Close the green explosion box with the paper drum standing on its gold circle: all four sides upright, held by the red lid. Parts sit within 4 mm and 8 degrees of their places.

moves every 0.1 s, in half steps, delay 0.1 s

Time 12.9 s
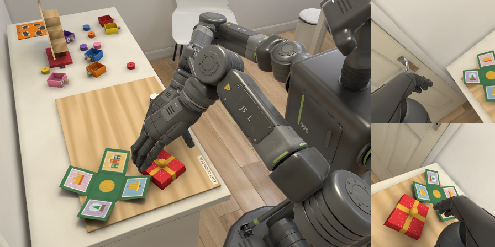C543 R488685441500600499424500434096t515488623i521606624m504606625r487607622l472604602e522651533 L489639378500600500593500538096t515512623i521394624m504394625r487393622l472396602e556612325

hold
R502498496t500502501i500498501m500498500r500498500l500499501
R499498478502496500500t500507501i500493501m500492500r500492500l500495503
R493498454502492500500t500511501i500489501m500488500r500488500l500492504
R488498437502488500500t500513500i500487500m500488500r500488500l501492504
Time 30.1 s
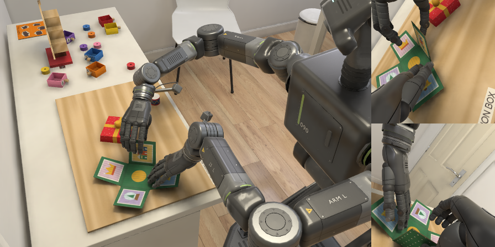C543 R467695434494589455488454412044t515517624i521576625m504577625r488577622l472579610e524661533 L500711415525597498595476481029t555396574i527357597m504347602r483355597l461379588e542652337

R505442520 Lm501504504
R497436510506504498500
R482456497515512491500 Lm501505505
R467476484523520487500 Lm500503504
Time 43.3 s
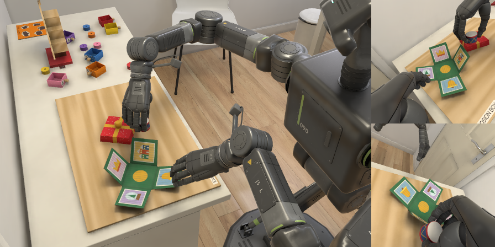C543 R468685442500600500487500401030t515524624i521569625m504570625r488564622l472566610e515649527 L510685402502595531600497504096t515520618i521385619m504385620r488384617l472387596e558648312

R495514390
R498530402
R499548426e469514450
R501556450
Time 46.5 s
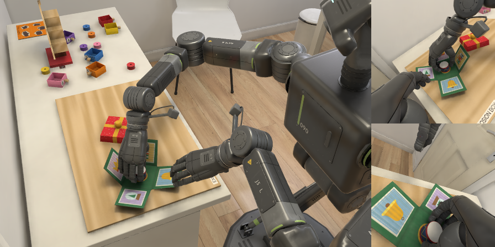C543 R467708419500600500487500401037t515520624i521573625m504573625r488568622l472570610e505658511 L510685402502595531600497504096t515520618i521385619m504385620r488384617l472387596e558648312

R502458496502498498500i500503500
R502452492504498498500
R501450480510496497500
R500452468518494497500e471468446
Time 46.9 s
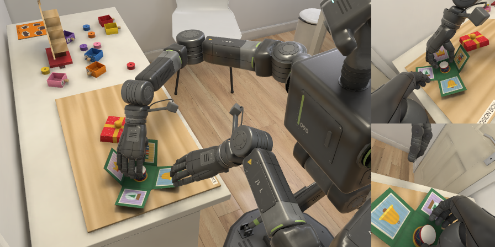C543 R467700418501600502488502401043t515518624i522576625m503576625r487577622l472579610e503655509 L510685402502595531600497504096t515520618i521385619m504385620r488384617l472387596e558648312

R497462446526492494500e459464412
R491474426532490494500e457466384
R492490410536488494500e459472356
R490494406536488494500e472470345
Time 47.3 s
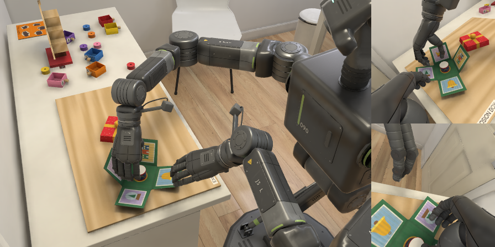C543 R466694408504598519494519402043t515518624i522576625m503576625r487577622l472579610e495648488 L510685402502595531600496504096t515520618i521385619m504385620r488384617l472387596e558648312

R493502412536488494500
R495506420534488494500
R498514434530490494500
R497514448522492497500
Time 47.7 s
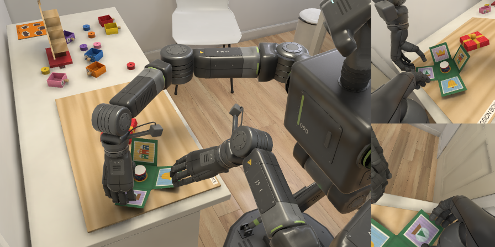C543 R464695392507591542504542409043t515518624i522576625m503576625r487577622l472579610e495645458 L510685402502595531600497504096t515520618i521385619m504385620r488384617l472387596e558648312

R498508472512496499500
hold
hold
hold
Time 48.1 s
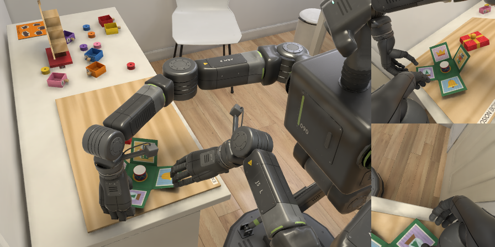C543 R464696387506587549507549413043t515518624i522576625m503576625r487577622l472579610e496644450 L510685401502595531600497504096t515520618i521385619m504385620r488384617l472387596e558648312

R500498500500500500500
hold
R502498500
hold
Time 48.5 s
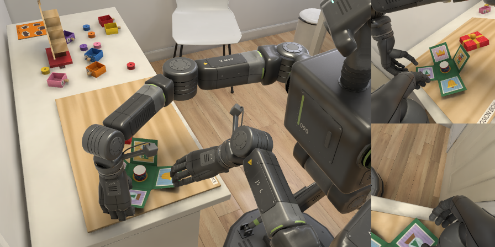C543 R463696387507587549507549413043t515518624i522576625m503576625r487577622l472579610e496644450 L510685402502595531600497504096t515520618i521385619m504385620r488384617l472387596e558648312

R502510502t500506500i499496500m501495500r500494500l501496500
R502528502l501492500
R502544504i500496500m500495500r500494500l500497500
R502546504t500504500i500496500m500496500r500496500l500497499
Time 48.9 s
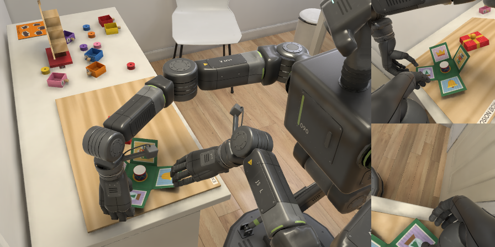C543 R463700387506587549507549413034t515523624i521573625m504571625r487572622l473574610e496647450 L510685402502595531600497504096t515520618i521385619m504385620r488384617l472387596e558648312

R502538508t500502500i500496500l500497499
R503526514t500502500i500499500m500499500l500497500
R505516520t501510498i500496499m500497499
R505508520t500501500i500500501m500499500
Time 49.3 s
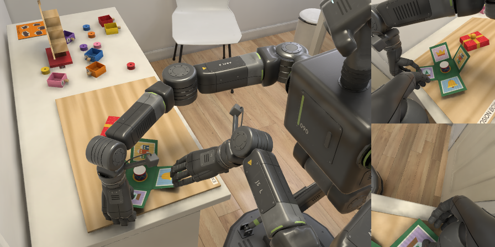C543 R463707389506587549507549413028t515525624i521569625m504568625r488569622l472571609e496650453 L510685401502595531600497504096t515520618i521385619m504385620r488384617l472387596e558648312

R503504514t500506499i500497500m500498500
R502500506t499495501i500501501m500501501
Rm500501500
Ri500501500
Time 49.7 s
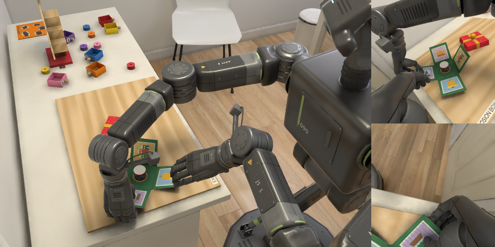C543 R464708391506587549507549413024t515529624i521568625m504567625r488569622l472571609e496651455 L510685402502595531600497504096t515520618i521385619m504385620r488384617l472387596e558648312

hold
hold
hold
L502498502
R500498502
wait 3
Rt500505500i500495500m500495500r500494500l500495500
hold
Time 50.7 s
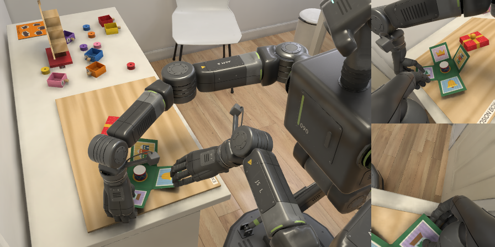C543 R464708391507587549507549413027t515526624i521568625m504568625r488569622l472571609e496651455 L510685402502595531600497504096t515520618i521385619m504385620r488384617l472387596e558648312

R502496502t500505500i500495500m500495500r500494500l500495500
Rt500504500i500495500m500495500r500494500l500494500
Rt500504500i500495500m500495500r500494500l500494500
Rt500504500i500495500m500495500r500494499l500494500
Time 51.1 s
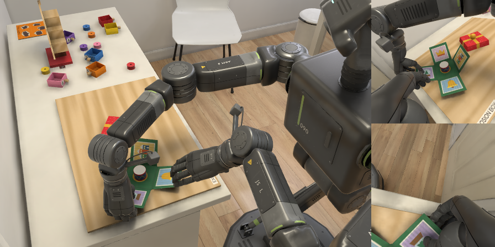C543 R464708392507587549507549413014t515532624i521562625m504561625r487561622l472563610e496651455 L510685402502595531600497504096t515520618i521385619m504385620r488384617l472387596e558648312

Rt500504500i500495500m500495500r500494499l500494500
Rt500504500i500495500m500495500r500494500l500494500
Rt500505500i500494500m500495500l501494500
Rt500500499i500500499m500495500r500497500
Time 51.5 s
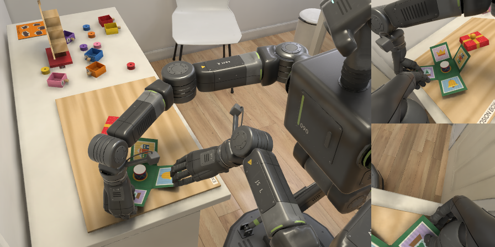C543 R464708391507587549507549413006t515535625i521557626m504555625r487553622l472556610e496651455 L510685402502595531600497504096t515520618i521385619m504385620r488384617l472387596e558648312

Rt501505498i500497498m500500499r500497500l500497500
Rt501510497i500495498m500500499
Rt501513496i500493498m500500499
Rl501499499
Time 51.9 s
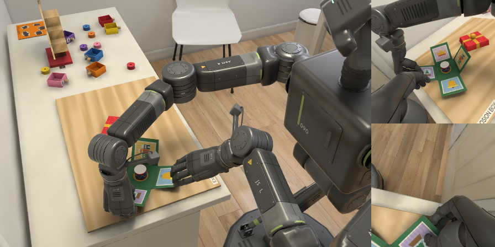C543 R464708392506587549507549413003t515536624i521556625m504553625r487551622l472552610e496651455 L510685402502595531600497504096t515520618i521385619m504385620r488384617l472387596e558648312

R504490506494500502500i499493498r501497499l501498499
R505476514482500503500e491490555
R503464524470500504500i499494498l501499500
R504462530462500504500
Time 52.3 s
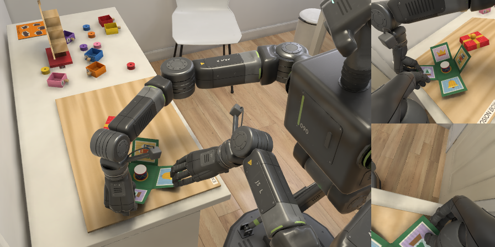C543 R464704393505591541506541409001t515537624i521554625m504552624r488549622l473551609e494649463 L510685402502595531600497504096t515520618i521385619m504385620r488384617l472387596e558648312

R506466534460500504500
R506470536460500504500
R506474538460500504500
R506478538460502504500r500498499l499500500
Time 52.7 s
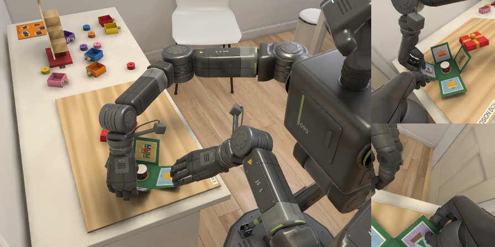C543 R464699399501599515505515401000t516539623i521554625m504552624r488549622l473551609e495653484 L510685402502595531600497504096t515520618i521385619m504385620r488384617l472387596e558648312

R508484538460500504500
R508488538460500504500
R506492538460500504500
R506494536460500504500r500498499
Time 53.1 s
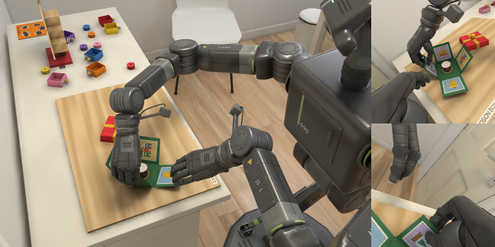C543 R465697405498599489505489401000t515539623i521554625m504552624r488549622l472551609e500659501 L510685402502595531600497504096t515520618i521385619m504385620r488384617l472387596e558648312

R506498536460500504500 L488494499
R506500536462500504500t500508498 L462486498
R506504536462500504500e544530559 L438476498
R506508534460500504500i500495498 L428472496
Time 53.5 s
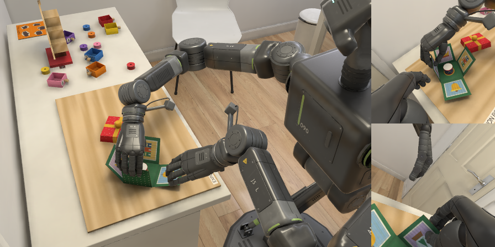C543 R466696411495593463506463407000t515540623i521554625m504552624r487549621l472551609e509665514 L504683402502595531600496504096t515520618i521385619m504385620r488384617l472387596e556647314

R506510528468500504500i500494498m500499499r501498499l500499500 L442476496
Rm500498499r501497499 L470486498
R502504502t499507498
L502498498
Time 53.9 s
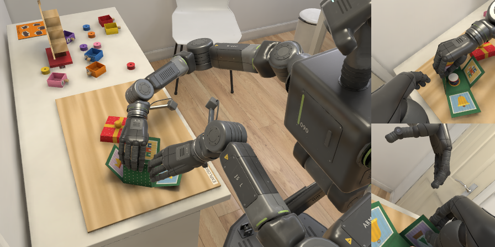C543 R467697415493586450506451413000t516540624i521554625m504552624r488548622l472550609e514669519 L496680402502595531600496504096t515520618i521385619m504385620r488384617l472387596e554646316

L502498498502498500500
hold
hold
L494512504509492511500
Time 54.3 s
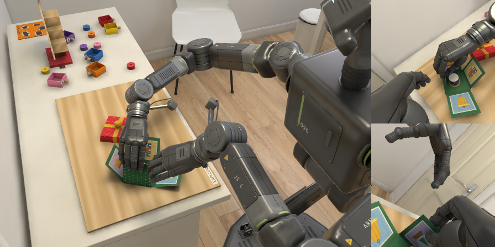C543 R466697415493586450506451413000t516540624i521554625m504552624r488548622l472550609e514669519 L496680402502595532600496505096t515520618i521385619m504385620r488384617l472387596e554646316

L485524509517486521500
L481536511524482525500e511558491
L483536511526480524500e514564495
L485542509526480526500e518574497
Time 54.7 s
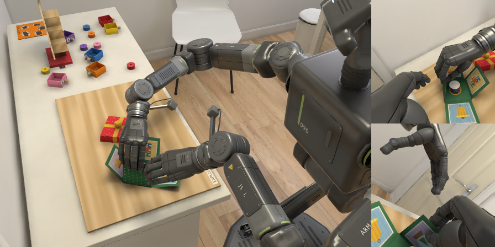C543 R466697414493586450506451413000t516540624i521554625m504552624r488548622l472550609e513669519 L491686404485589543598509516096t515520618i521385619m504385620r488384617l472387596e556656315

L487544509526480526500
L488554505526480526500
L488560503526482524500
L490564499523486523500
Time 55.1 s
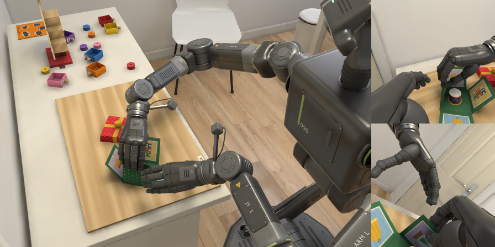C543 R466697415493586450506451413000t516540624i521554625m504552624r488548622l472550609e514669519 L488696406464576554593521531096t515520618i521385619m504385620r488384617l472387596e561674316

L490560497517488519500e537576512
L490552499
L486538501
L484522503
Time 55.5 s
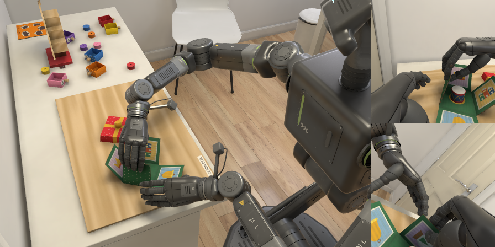C543 R466697415493586450506451413000t516540624i521554625m504552624r488548622l472550609e514669519 L485706406456569558589526538096t515520618i521385619m504385620r488384617l472387596e566685318

L482506501502500500500
Rt498506498 L482488501
L482474501502500498500
L480468503506500494500
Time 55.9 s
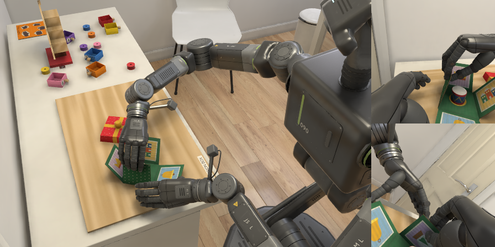C543 R466697415493586450506451413000t515540624i521554625m504552624r488548622l472550609e514669519 L481706407456568558589525538096t515521618i521385619m504385620r488384617l472387596e565684320

L474468502509500489500
L466474502511502485500
L462480502511504485500e470460506
L474486502507504490500e478470503
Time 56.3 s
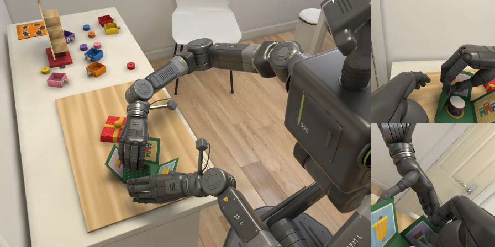C543 R466697415493586450506451413000t515540624i521554625m504552624r488548622l472550609e514669519 L475701408463568564591515538096t515521618i521385619m504385620r488384617l472387596e560678321

Le490486503
L500498498
hold
hold
hold
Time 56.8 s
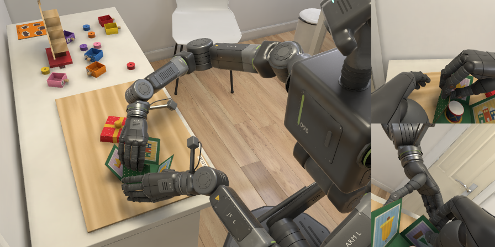C543 R466697415493586450506451413000t515540624i521554625m504552624r488548621l472550609e514669519 L474700408465568565592512537096t515521618i521385619m504385620r488384617l472387596e559676321

L484502503504504498500t500501500i500497498m500496498r500497497l500497497
L468508506506508494500t504510495i500491494m500491494r500492494l500494495
L458512509508512494500t501516487i500486489m500487490r500488491l499491491
L462512508508516494500t498514486m500489491r500491493l498492492
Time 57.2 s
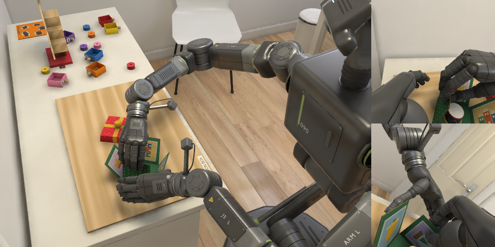C543 R466697415493586450506451413000t515540624i521554625m504552624r488548621l472550609e514669519 L469702409470567568594508533096t518531613i521377613m504377614r488377611l471382591e556675323

L468514508509518491500t496507490m500493494r500492493l498493492
L474512508507520492500t496502494
L483514509505522492500t498501496e475452512
L489512511504524494500e473442514
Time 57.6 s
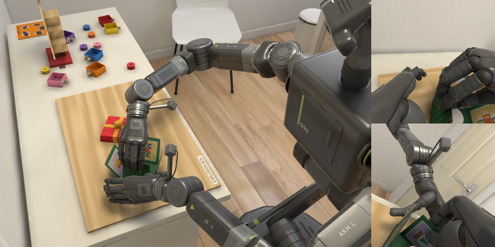C543 R466697415493586450506451413000t515540624i521554625m504552624r488548621l472550609e514669519 L464705411484565574598501520096t511536605i521371607m504370608r488369604l469375583e552668325

L495510512502524496500
L497510512500524496500t503503496e475456522
L499506512500522496500t504503496e485488521
L501504512500520496500t505503496
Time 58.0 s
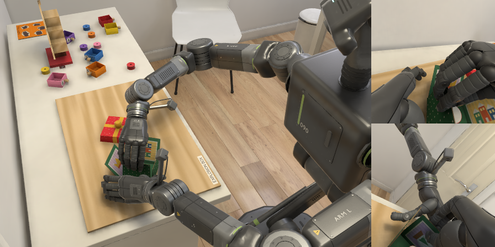C543 R466697415493586450506451413000t515540624i521554625m504552624r488548621l472550609e514669519 L463707413498565576600498505096t512536605i521371607m504370608r488369604l469375583e548660328

L503502512500520498500t505503497
L505500512500518498500t505503497
Lt505503497
hold
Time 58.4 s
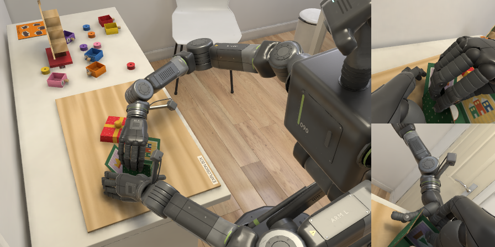C543 R466697415493586450506451413000t515540624i521554625m504552624r488548621l472550609e514669519 L463708416507564576600496493096t515537605i521371607m504370608r488369604l469375583e547665331

hold
hold
L504498500504502502500t501500500i500503503m500503503r500503503l501503503
Rm500497499 L504496498508502502500t499500501i500509507m500509507r500509507l502507508
L504496498510502501500t499499501i500512510m500512510r500512510l502509510
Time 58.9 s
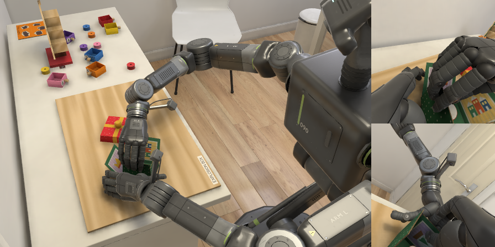C543 R466697415493586450506451413000t515540624i521554625m504552624r488548621l472550609e514669519 L464708416508563577600497492096t516537605i521372609m504371610r488370606l470377585e548667331

L502496496510502503500i500513509m500512509r500512509l502508508
L504496498510504503500i500498498m500512508r500512508l501510508
L504498496510504503500m500513508r500512508l500511509
L504496496510504503500m500512505r500512506l500510508
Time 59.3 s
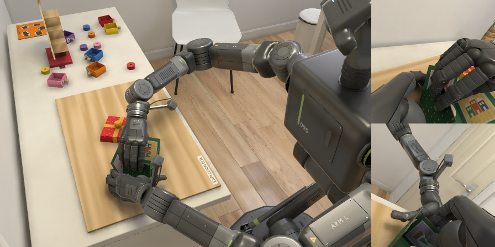C543 R466697415493586450506451413000t515540624i521554625m504551624r488548621l472550609e514669519 L464707416508558581600499490096t515537605i521381615m504386621r488386617l472388597e550672331

L502496496510502503500t500495504i500505504m500499499r500501501l500501501
L502496498510502501500t500493506i500509506m500496497
L502496498510502501500t500492506i500510506m500497498r500497499l500498499
L504496498510504503500t500497503i500504503m500499500
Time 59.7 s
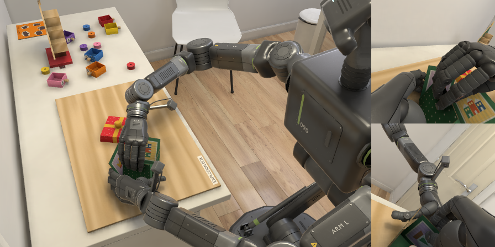C543 R466697415493586450506451413000t515540624i521554625m504551624r488548621l472550609e514669519 L464707415509553584599502489096t515532609i520383617m504389622r488390620l472392600e552677332

L504496498510504503500i500501501
L504496498510504503500
L502494498510502503500t500498501i501503501m500502501r500502501l500502501
L504494498510502503500t500497502
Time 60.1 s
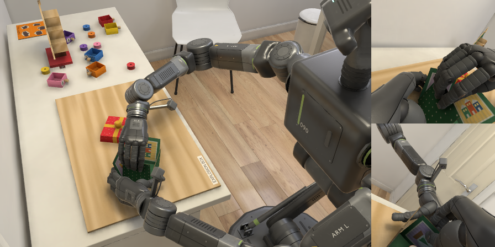C543 R466697415493586450506451413000t515540624i521554625m504551624r488548621l472550609e514669519 L464706415510547588599505487096t515530611i520385619m504389623r488390620l472393600e553682334

L504496498510504501500
L504496498510504501500m500501500
L502496496510504503500
L502494496510502503500
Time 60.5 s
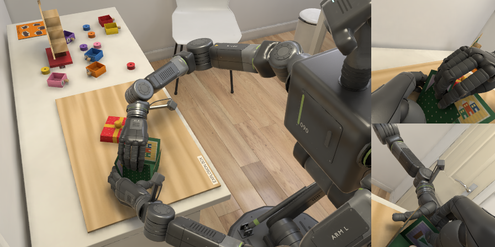C543 R466697415493586450506451413000t515540624i521554625m504551624r488548621l472550609e514669519 L464705415511541590599507485096t515528613i521387619m504391623r488392621l472394601e555685336

L504496498510502503500
L504496498510502503500
L504496498510504503500
L502496498
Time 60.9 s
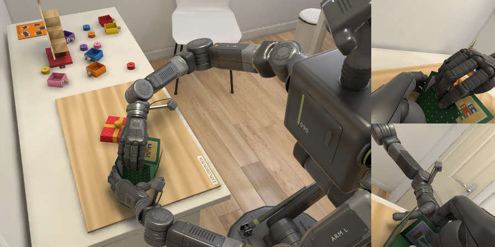C543 R466697415493586450506451413000t515540624i521554625m504551624r488548621l472550609e514669519 L465705414512536593598510484096t515528613i521387619m504391623r488392621l472394601e556689338

hold
hold
hold
hold
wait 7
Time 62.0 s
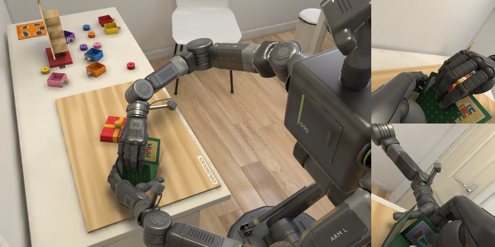C543 R466697415493586450506451413000t515540624i521554625m504551624r488548621l472550609e514669519 L465705414513534593598511483096t515528613i521387619m504391623r488392621l472394601e555689339

hold
hold
hold
hold
hold
hold
hold
Rr500499499
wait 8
Lm500499500r500499499l500499500
Lt500500501i500496498m500493497r500493496l499494496
Lt500501500i500492495m500488493r500487492l499489491
Lt500502499i500491494m500488492r500490493l500491492
Lt500501499i500494496m500492494r500492494l500492493
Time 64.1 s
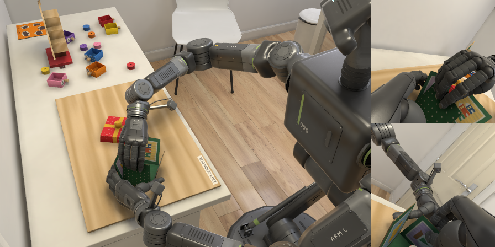C543 R466697415493586450506451413000t515540624i521554625m504551624r488548621l472550609e514669519 L465705414513534593598511483096t515529613i521380615m504381617r488381614l471385594e555689339

Lr500495496
Lr500497498
Li500501500
Lt500496503i500503502m500502501
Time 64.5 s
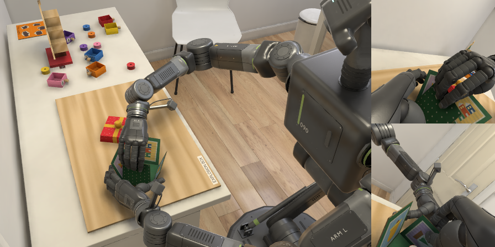C543 R466697415493586450506451413000t515540624i521554625m504551624r488548621l472550609e514669519 L465705414513534593598511483096t515530612i521378613m504377615r488377611l471381590e555689339

Lt500492504i500504502m500503501
Lt500493504
Lt500498501i500501500m500501501r500506505l501506505
Lm500499500r500499500l500500499
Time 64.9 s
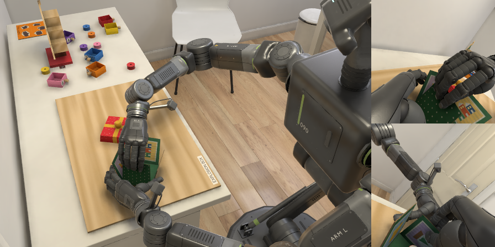C543 R466697415493586450506451413000t515540624i521554625m504551624r488548621l472550609e514669519 L465704414513534593598511483096t515524616i521382615m504380616r488378612l472382591e555689339

Lt500499501i500501501m500501501r500506504l500505504
Lt500496502i500502502m500503502l500503503
Lt500495502i500504502m500504502r500506504
Lt500493503i500505503m500504502r500504503l500503503
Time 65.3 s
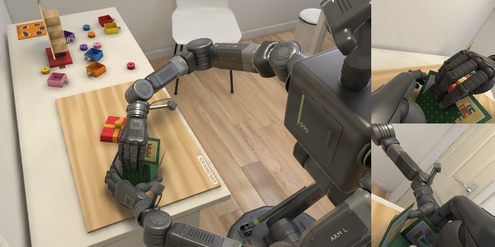C543 R466697415493586450506451413000t515540624i521554625m504551624r488548621l472550609e514669519 L465705414512534593598511483096t515522617i521383616m504382617r488384616l472387595e555689339

Lr500503502l500503502
Lt500494502i500503502m500503501
Rr500499500 Lt500494502i500504502m500503502r500502501l500502502
Lt501493502i500505502m500504502r500503502l500502502
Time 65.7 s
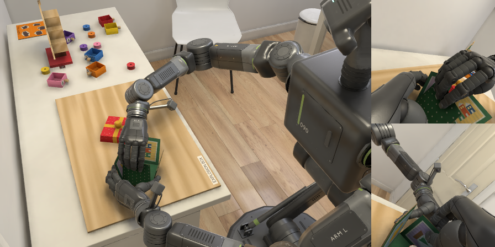C543 R466697415493586450506451413000t515540624i521554625m504551624r488548621l472550609e514669519 L465705414512534593598511483096t515515620i521387619m504386619r488387618l472390598e556689339

Lt501493502i500505502m500504502
Lt500492503i500505503m500504502r500503502l500503502
Lt500492503i500505503m500503502
Lt500491502i500506502m500504502r500503501l500502502
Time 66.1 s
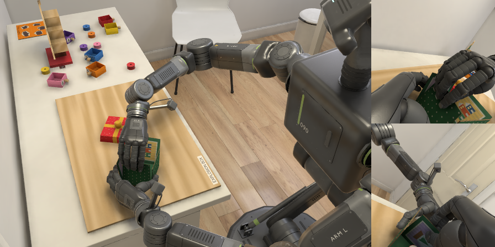C543 R466697415493586450506451413000t515540624i521554625m504551624r488548621l472550609e514669519 L465705414513534593598511483096t515507623i521393622m504391622r488390620l472393600e556689339

Lt500490501i500507502m500505502r500504501l500503502
Lt500490501i500507502m500505502
Lt501483504i500511505m500509503r500507501l500505503
Lt501473502i500520503m500518502r500511501l500507504
